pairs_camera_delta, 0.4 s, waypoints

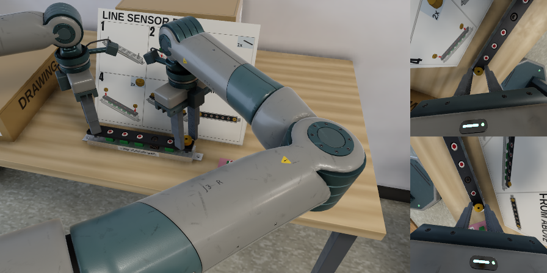R -45 5 786, -1 73 69, 67 -50 54, 35. L -283 -33 824, -1 73 69, 47 61 -64, 36. Camera 604, 1 -73 -69

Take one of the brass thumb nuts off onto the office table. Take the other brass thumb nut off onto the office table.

R: position x=+0 y=+0 z=+0 rotation rx=-0.3 ry=+43.8 rz=+40.9 | L: position x=+0 y=+0 z=+0 rotation rx=-0.5 ry=+43.4 rz=+40.9
